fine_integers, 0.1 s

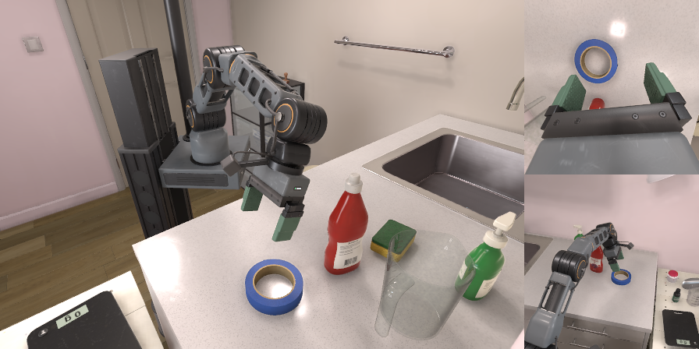R 316 -540 141, -30 -24 -92, -64 77 1, 94. Camera 363 -975 498, -10 85 -51, 99 10 -3
31566,-53953,14054,9480,-25925,1795,9393

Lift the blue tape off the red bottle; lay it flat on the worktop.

done
